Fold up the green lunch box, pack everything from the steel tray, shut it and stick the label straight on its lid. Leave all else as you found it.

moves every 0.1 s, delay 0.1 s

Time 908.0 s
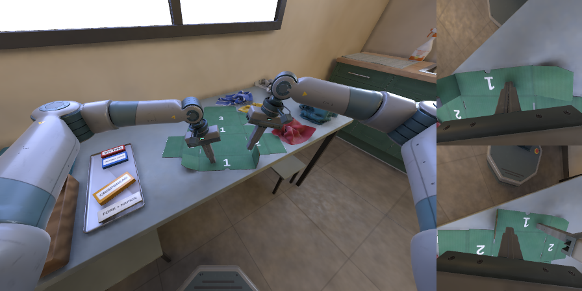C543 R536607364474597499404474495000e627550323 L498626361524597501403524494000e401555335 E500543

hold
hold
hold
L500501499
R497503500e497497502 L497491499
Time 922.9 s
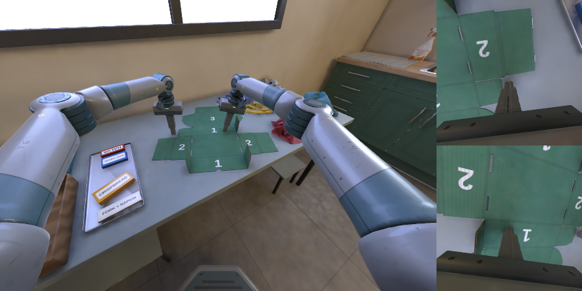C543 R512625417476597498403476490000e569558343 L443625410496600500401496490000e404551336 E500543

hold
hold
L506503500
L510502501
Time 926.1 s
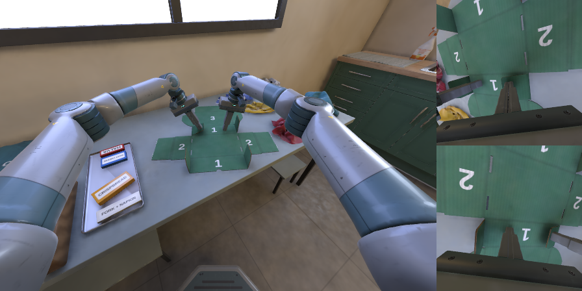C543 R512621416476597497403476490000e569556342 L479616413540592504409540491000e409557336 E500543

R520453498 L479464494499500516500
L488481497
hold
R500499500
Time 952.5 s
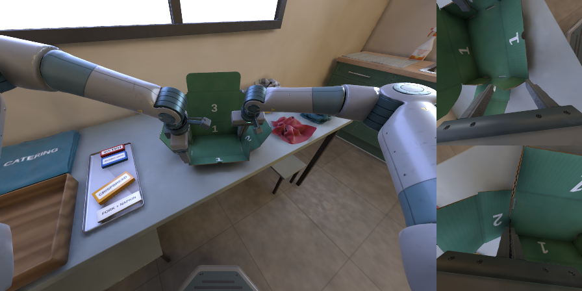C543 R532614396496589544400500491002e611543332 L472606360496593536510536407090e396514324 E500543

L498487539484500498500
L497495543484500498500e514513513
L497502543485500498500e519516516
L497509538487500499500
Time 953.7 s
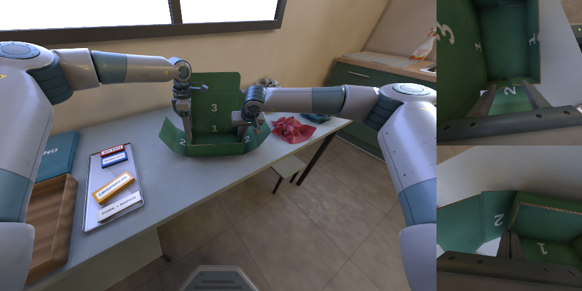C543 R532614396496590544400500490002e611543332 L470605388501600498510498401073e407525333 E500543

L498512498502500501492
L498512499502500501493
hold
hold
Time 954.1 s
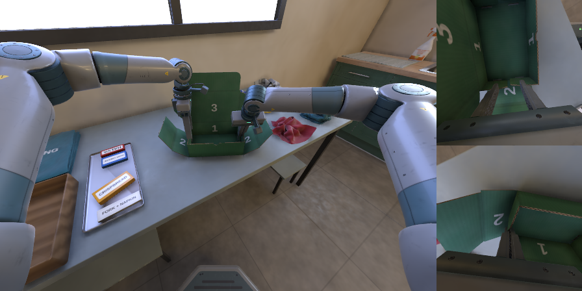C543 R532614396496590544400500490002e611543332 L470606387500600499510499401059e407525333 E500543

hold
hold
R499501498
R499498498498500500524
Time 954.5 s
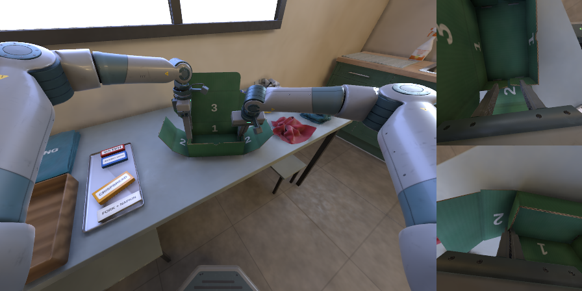C543 R532614396496590544400500490002e611543332 L470606387500600499510499401059e407525333 E500543

R498497498
hold
R499498499
R500496499
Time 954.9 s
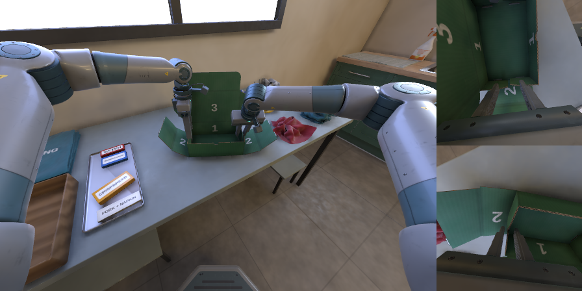C543 R531614396496590542400500490026e611543332 L470606387500600499510499401058e407524333 E500543

R500480494
R502461489500500502500
R511442486500500512503
R522432487500501524504e558487462
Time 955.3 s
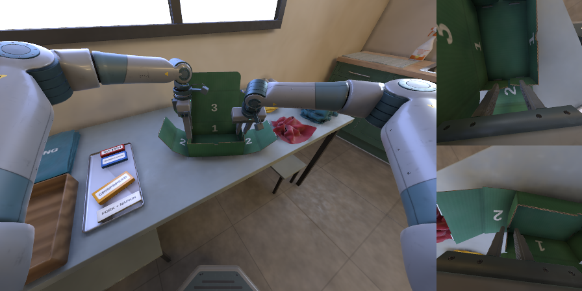C543 R532608394495591542400499490026e612540331 L470606387500600500510500401058e407524333 E500543

R535431488499502533500
R544437489499503538500
R556461490499503535500
R566489492499502530500
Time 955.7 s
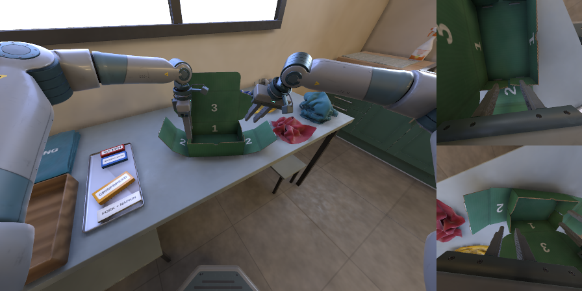C543 R541586390468585542406468492030e634538316 L470606387500600500510500401058e407524333 E500543

R571514494500502526500
R567531495500502523500
R547550497500502516500e528536456
R525562498500501509500e514528475
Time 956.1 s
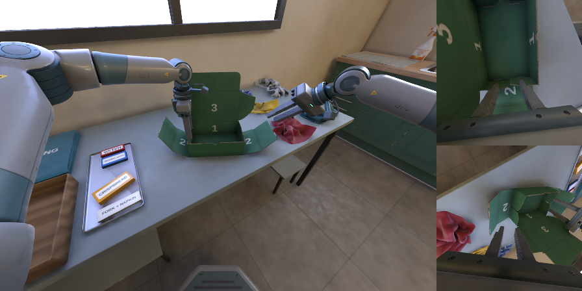C543 R561585388445572542419442494030e654551293 L470606388500600500510500401058e407524333 E500543

R507551499
R501529499
hold
hold
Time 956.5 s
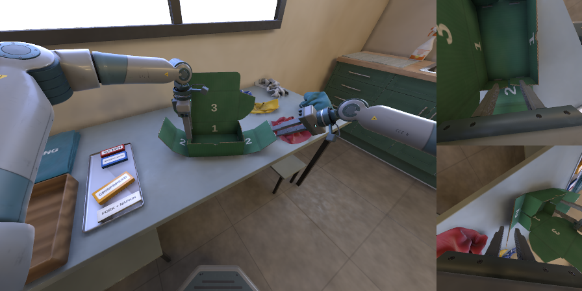C543 R570603387438565543426433495030e658559286 L470606388500600500510500400058e406524333 E500543

hold
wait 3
R497498500
hold
hold
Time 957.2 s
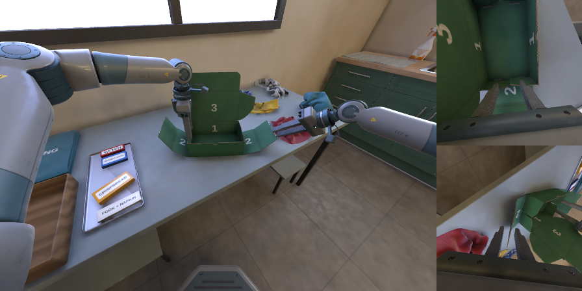C543 R570604387438565543426433495030e658559287 L470606388500600500510500401058e406524333 E500543

hold
hold
R487502499
R475505499500500501500
R464508498
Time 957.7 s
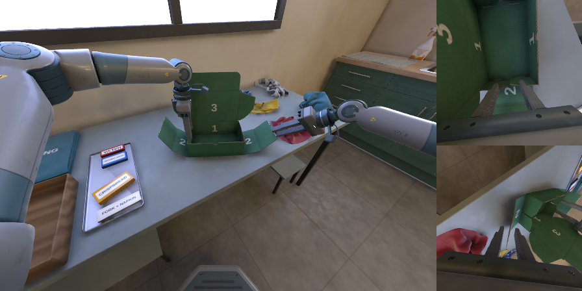C543 R569604387438565543426433495030e658559287 L470606388500600500510500401058e406524333 E500543

R461509497500500502528
R456506497500500502500
R452502496500500502540
R447496496500500502527
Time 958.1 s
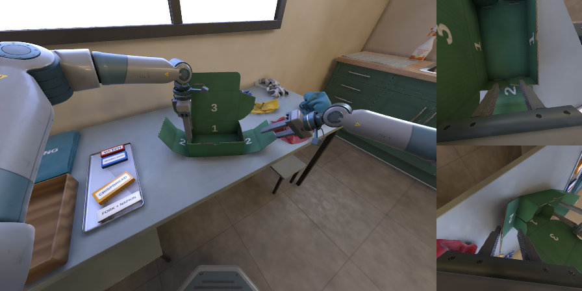C543 R557606386437564543427431495058e654560293 L470606388500600500510500401058e407524333 E500543

R446494496500500502500e481498528
R449492497500500502500
R453493497
R461493498500500498500
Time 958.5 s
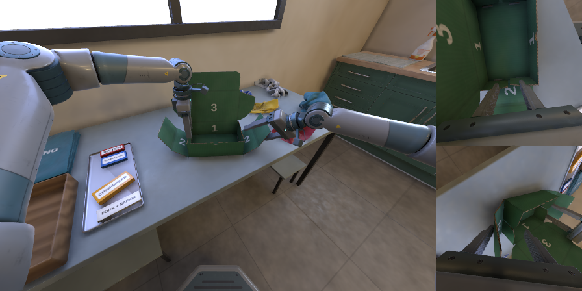C543 R539605385435563543429430495085e648560302 L470605388500600500510500401057e407524333 E500543

R467497497501500494495
R473507497501499485500
R479518498501499476492
R485529498501500469500
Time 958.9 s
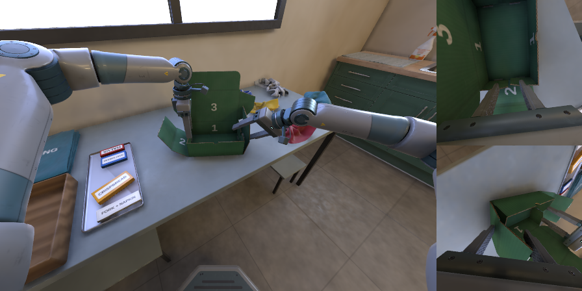C543 R528603384440567544424435495083e641557311 L470605388499600501510501401057e406524333 E500543

R491531500502500465500e447476543
R499531500502500466500
R505528501502500468495
R511521501502500474496
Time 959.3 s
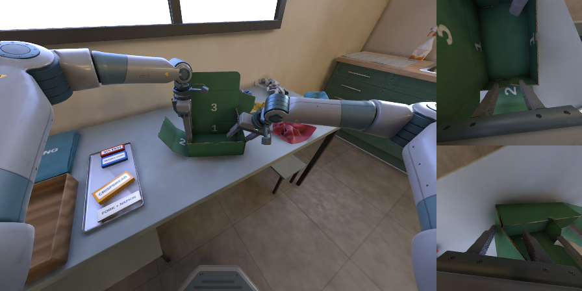C543 R525612384469584545405468494075e625550324 L470606388500600501510501401057e407524333 E500543

R514513501502500479492
R516508501501500485500
R515506501500500490492
R511504501500500494500
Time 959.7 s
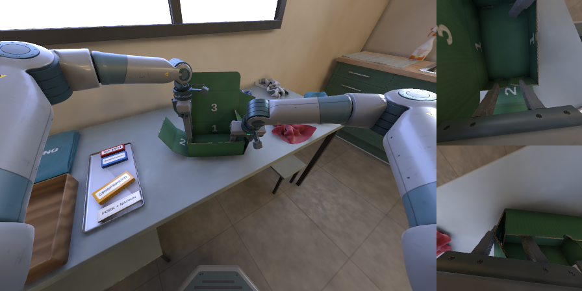C543 R529617384492588547400495493063e615545330 L470606388500600501510501401057e407524333 E500543

R506504500499500497492 L498511498499500500500
hold
R500504500499500500492
hold
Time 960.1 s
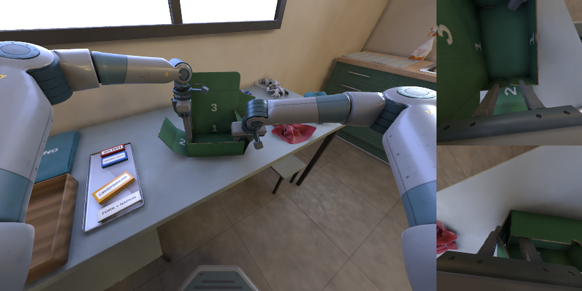C543 R532618384497588547400500494048e614544331 L470606388500600500510500401057e407524333 E500543

R500504501499500500492
hold
R500504501499500500492
hold
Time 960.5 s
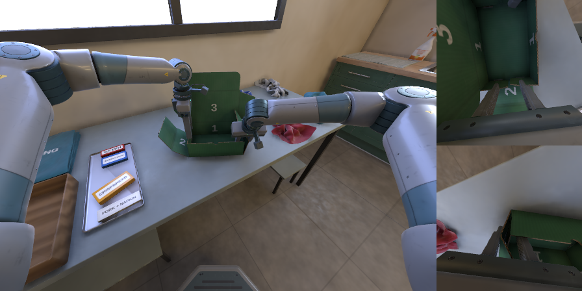C543 R532617384497588548400500494038e614544331 L470606388500600500510500401057e407524333 E500543

hold
R499505501499500500492
hold
hold
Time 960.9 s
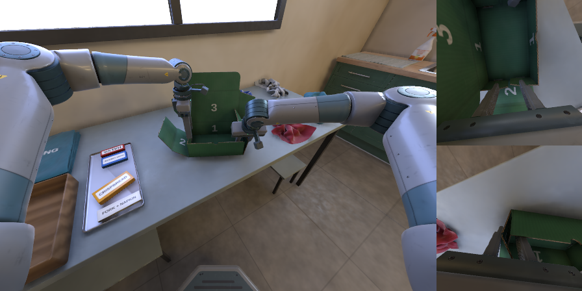C543 R532617384497588548400500494033e614544331 L470606388500600500510500401057e407524333 E500543

hold
R500504500498500500492
R500503501
R500501501498500500492
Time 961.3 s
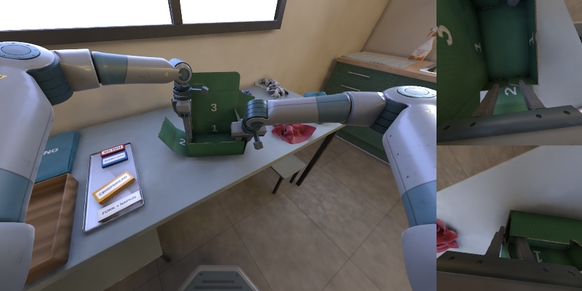C543 R532617384497587549400500494029e614544331 L470606388500600500510500401057e407525333 E500543

hold
R500499500499500500492
hold
R499500500500500500500 L499500500500500500500
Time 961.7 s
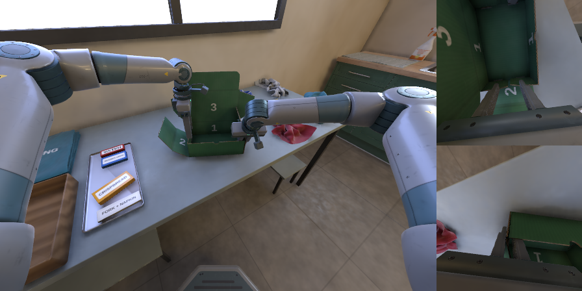C543 R532618384497588548400500493015e614544330 L470606388500600500510500401057e407524333 E500543

hold
R499500499500500500494
hold
hold
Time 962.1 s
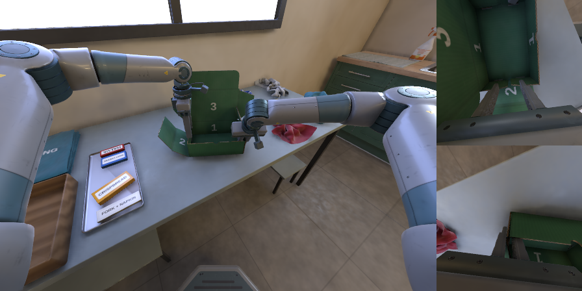C543 R532618384497588548400500493014e615544330 L470605388500600500510500401058e407524332 E500543

R499500499500500500520 L500504498
R500498498 L500507498
R500488493 L500510498
R502476486 L500512498
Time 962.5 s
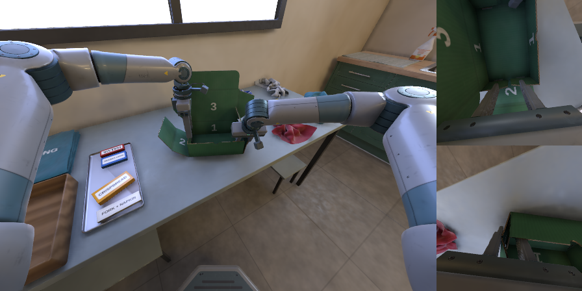C543 R532618384497588547400500493034e615544330 L470605388500600500510500401058e407524332 E500543

R502461478
R504453470499500501500
R512451461499500504500
R523455456499500508497
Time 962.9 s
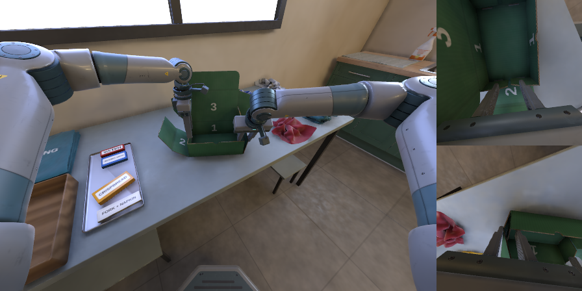C543 R532607378496588548400500493034e617538328 L470606388500600501510501401057e407524333 E500543

R539465466498500515500
R551474482498500521500e579513433
R561481497497500526500e583525419
R567484505497500529500e578532410
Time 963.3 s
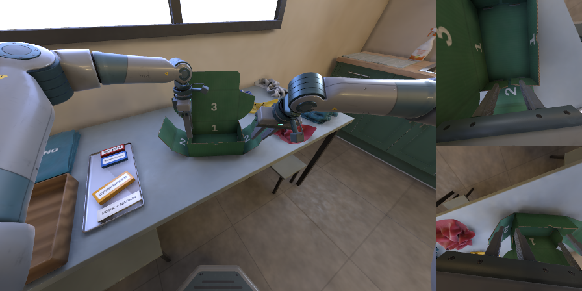C543 R546593366481587546402482493031e636535314 L471605388500600501510501401057e407524333 E500543

R570486512497500532500e565533409
R571488520498500533500
R560490522499501528500
R537493516500501518500
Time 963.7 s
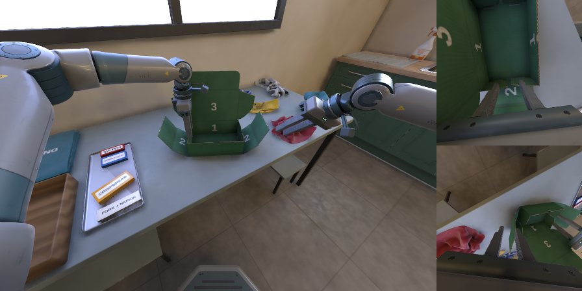C543 R566589369454578543413451494031e659546284 L470605389500600501510501401057e407524333 E500543

hold
hold
hold
hold
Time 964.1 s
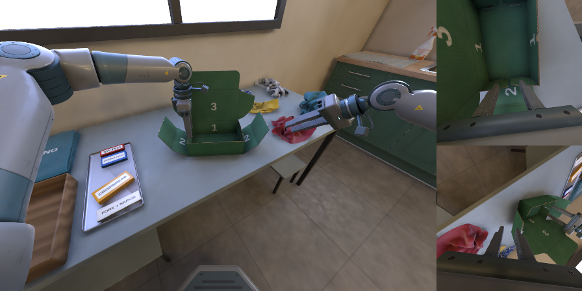C543 R576587373442569543422438495031e663549276 L470605389500600501510501401057e407524333 E500543

R490514514500500501500
R480528528500500503500
R471540539500500504500
R469540539500500505503
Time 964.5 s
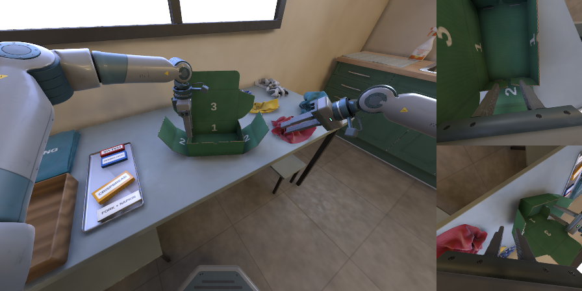C543 R572593379441568543423436495031e662551279 L470605389500600501510501401057e407524333 E500543

R468531527500500504500
R467521513500500503522
R466513502e488503520
R466510498500500502524e490502516
